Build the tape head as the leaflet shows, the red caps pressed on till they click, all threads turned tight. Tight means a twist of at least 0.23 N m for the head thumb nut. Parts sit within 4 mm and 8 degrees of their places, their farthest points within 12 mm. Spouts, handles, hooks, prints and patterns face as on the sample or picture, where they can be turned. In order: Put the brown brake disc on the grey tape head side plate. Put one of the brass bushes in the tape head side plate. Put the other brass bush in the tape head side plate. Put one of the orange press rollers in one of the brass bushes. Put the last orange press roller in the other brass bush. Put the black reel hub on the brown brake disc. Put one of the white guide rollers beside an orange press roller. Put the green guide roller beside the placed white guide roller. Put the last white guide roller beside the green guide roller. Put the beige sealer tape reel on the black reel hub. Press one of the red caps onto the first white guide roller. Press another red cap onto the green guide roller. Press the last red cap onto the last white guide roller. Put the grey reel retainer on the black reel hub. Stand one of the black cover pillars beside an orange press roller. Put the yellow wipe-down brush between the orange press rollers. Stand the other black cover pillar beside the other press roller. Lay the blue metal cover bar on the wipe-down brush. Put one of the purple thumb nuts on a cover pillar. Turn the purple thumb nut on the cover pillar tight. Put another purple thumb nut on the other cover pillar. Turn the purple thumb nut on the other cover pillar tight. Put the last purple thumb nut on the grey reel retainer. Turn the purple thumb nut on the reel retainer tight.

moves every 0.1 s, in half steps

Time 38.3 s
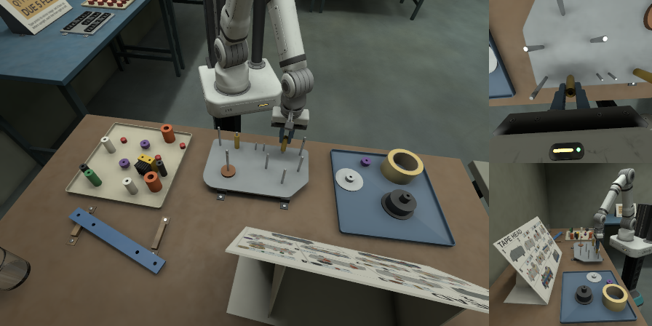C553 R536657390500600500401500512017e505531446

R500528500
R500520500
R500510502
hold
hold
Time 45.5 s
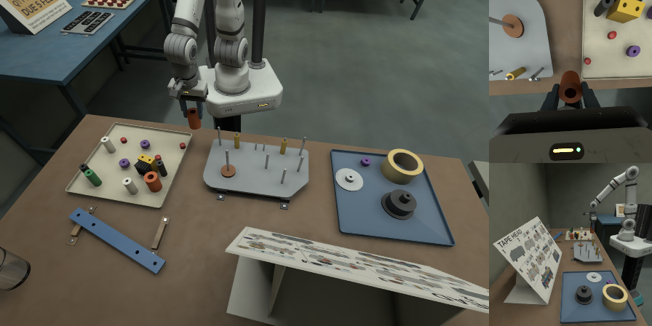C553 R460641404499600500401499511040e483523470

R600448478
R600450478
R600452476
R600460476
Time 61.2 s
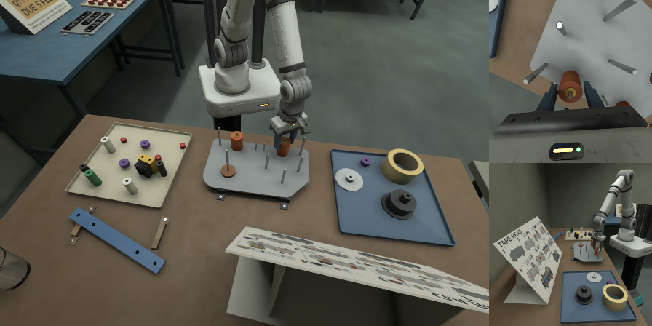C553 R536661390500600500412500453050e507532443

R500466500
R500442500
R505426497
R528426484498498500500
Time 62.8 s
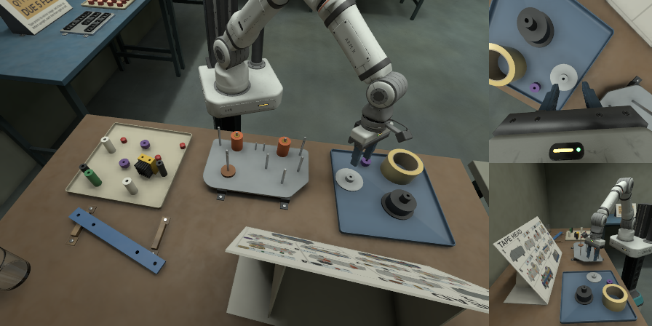C553 R592645360508598485414499449044e531548430

R594510448491496494500
R594512448491498494500
R594514450491498494500
R590518451491496494500
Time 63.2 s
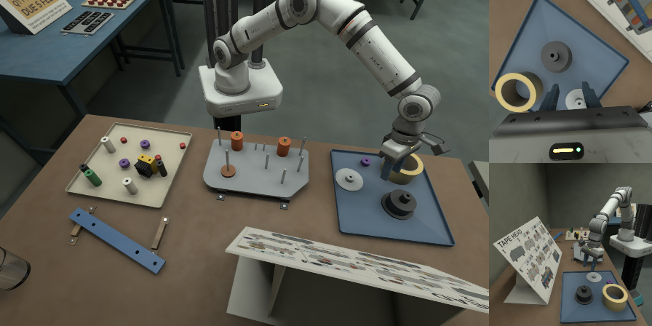C553 R612648349512597479415499447044e542562423

R580524455493496494500
R564530464495498495500
R545532474495500497500
R524528485
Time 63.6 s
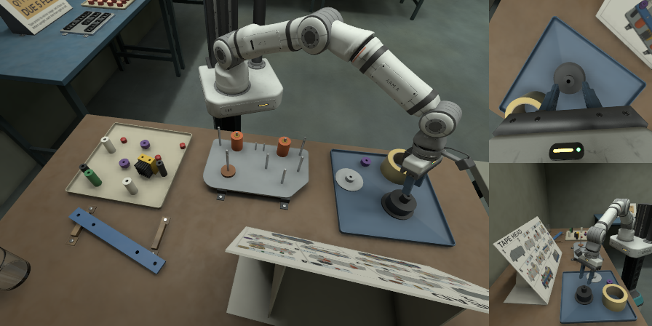C553 R626654341515596476416500446044e551578417

R512520495
R504512499
R500504500
hold
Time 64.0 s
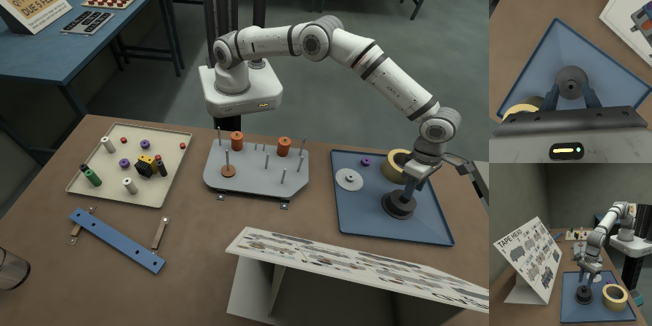C553 R627657340515596475416499446044e552581417

hold
R500510500
R500524500500498498500
R500536500
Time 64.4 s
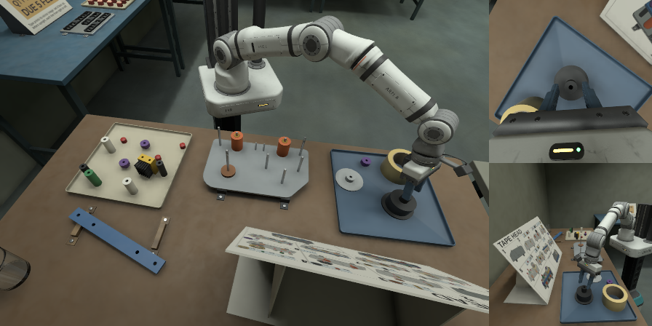C553 R627659340516596475416500445044e552582416

R500538500500500500500
R500530500
R500520500
hold
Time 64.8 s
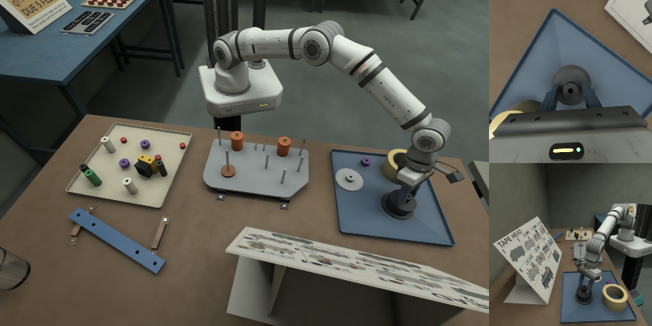C553 R627666340516596475416500445044e553584415

hold
R500500502500500500460
R500500502500500500460
R500500500500500500460
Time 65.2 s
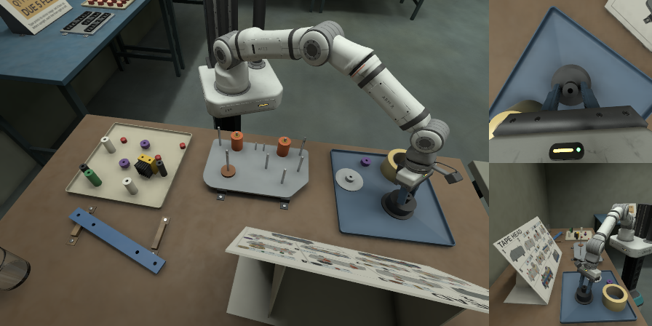C553 R627666340516596475416500445034e553584415

R500500500500500500466
hold
hold
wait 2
R498484500
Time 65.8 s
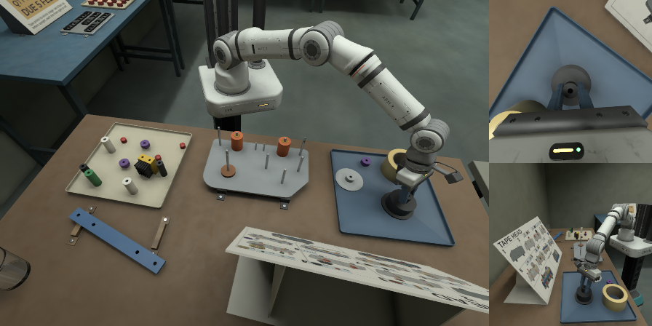C553 R627666340516596475416500445025e553584415

R494464501
R472444504
R446436510500502500500
R421438514
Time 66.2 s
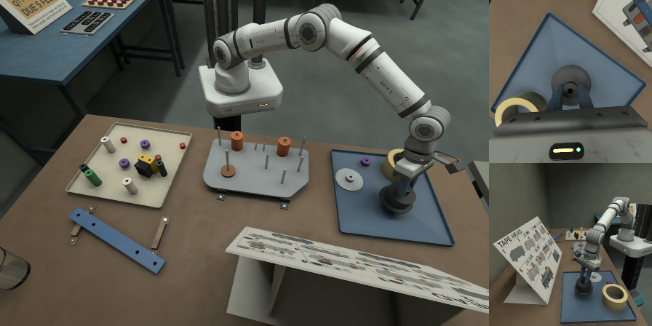C553 R620655341516595475416500446025e549575418

R405448519500504500500
R396460521
R393468520500504500500
R393472520500504500500
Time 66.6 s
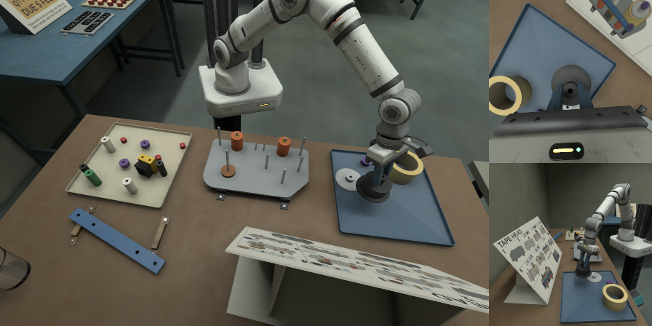C553 R597647345516595474415500448025e535555424

R393472520501504502500
R390472521501504502500
R391472519500504500500
R393472520500504500500
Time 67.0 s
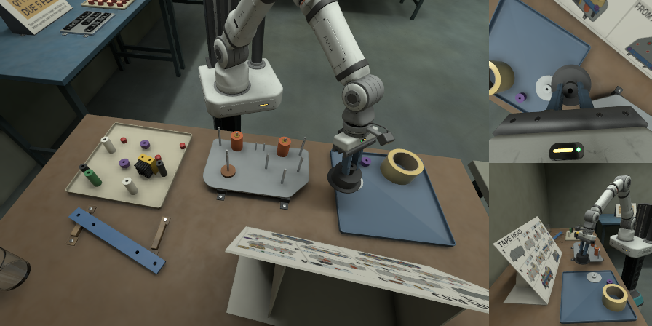C553 R574641350515595474413500450025e521543431

R393472520501504502500
R392474522501504502500
R391474519500504500500
R391472519500504500500
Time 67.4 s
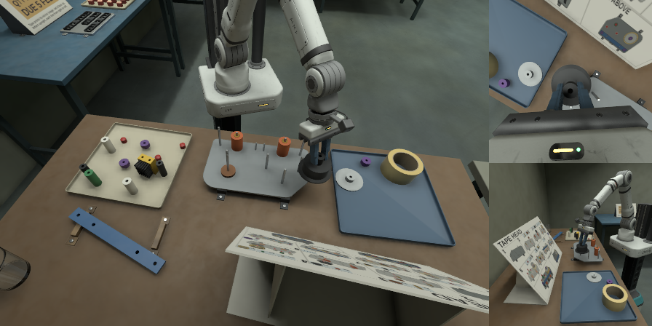C553 R551636354515595474412500453025e508534439

R393472520500504502500
R393474520501504502500
R391474519502506500500
R391472519
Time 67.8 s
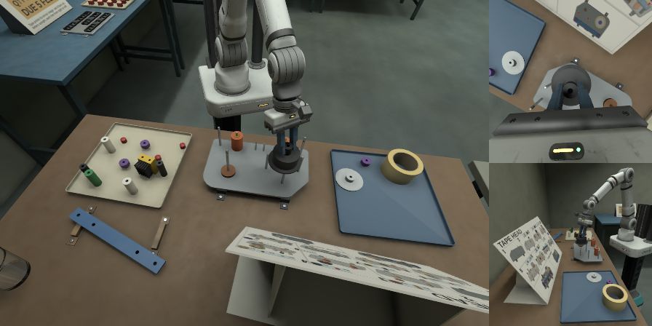C553 R528631359514596474410501456025e497528449

R393472520500504502500
R393472520500504502500
R391474519500504500500
R393480518500504500500
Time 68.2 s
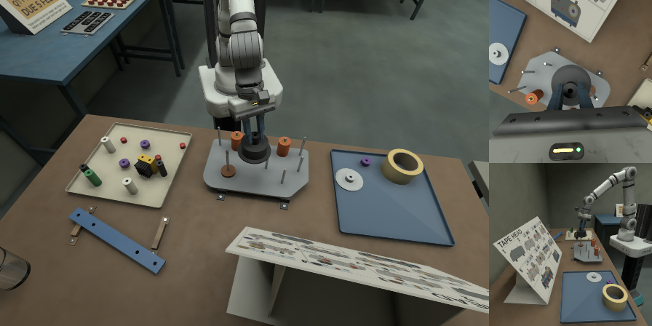C553 R505625363513595473409501458025e490525459

R399488519500504502500
R416500515
R434510511501502502500
R460518505502502500500
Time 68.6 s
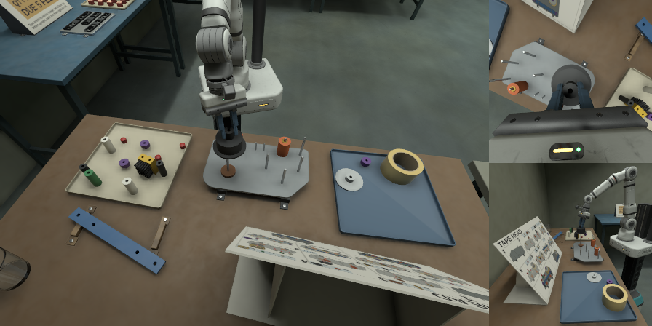C553 R489626366512596473409500460025e486524463

R481520502
R496514501
hold
hold
R500498500
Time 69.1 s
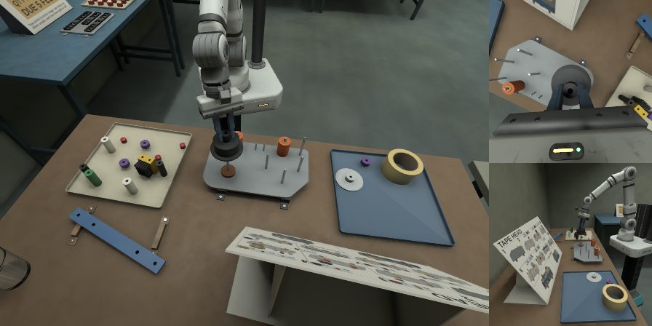C553 R488628367512596473408500460025e486525461

hold
R500504500
R502512500498500500500
R502516500
R500516502
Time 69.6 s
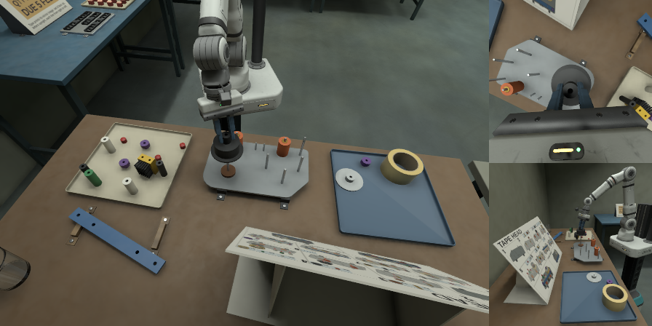C553 R488630367512595473408500460025e485525460

R500522502
R500538502
R500560500
R500586500
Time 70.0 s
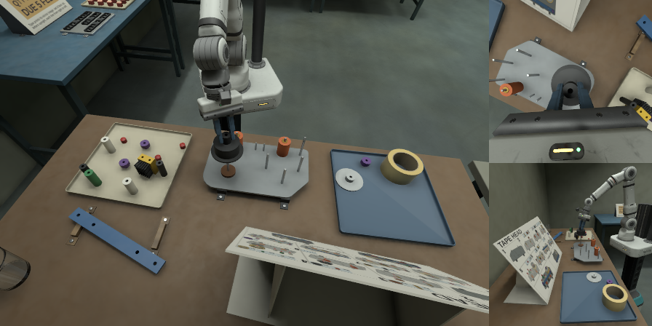C553 R488631367513594470408499460025e485525460

R500504492502500500500
hold
hold
R499432494490500500500
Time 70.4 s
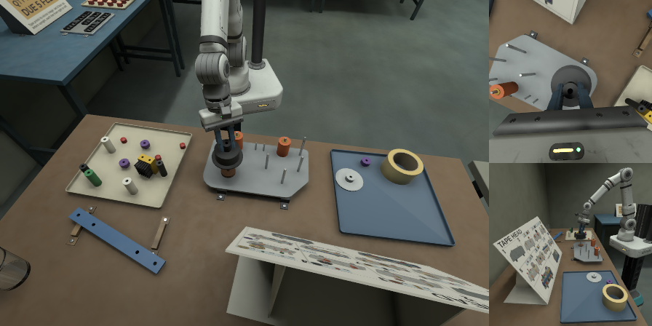C553 R488640367512596474408501460025e485526455

R500434492494500499500
R499468494
R499510496494500499500
R498516500494500499500
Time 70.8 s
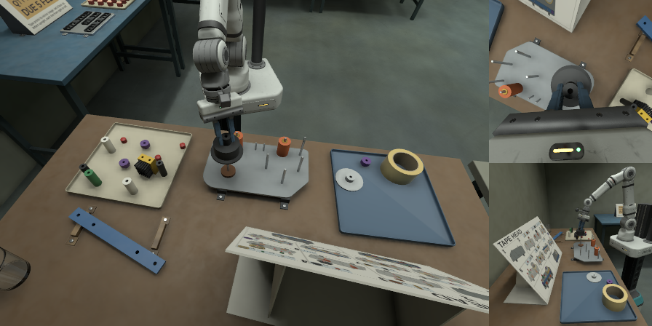C553 R488632366513594470408500460025e485525460

R500526502
R500544498
R500566498
R499502494500500500500
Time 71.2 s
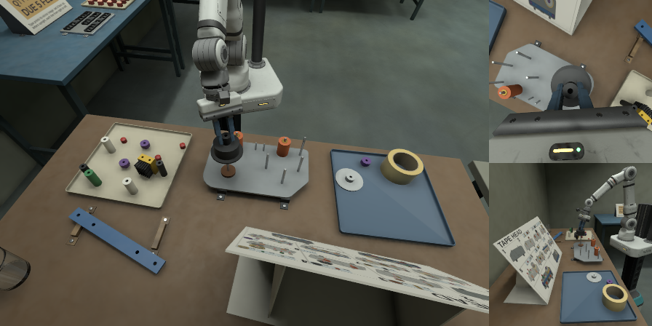C553 R488632366514593466408499460025e485524460

R500504492
hold
hold
hold
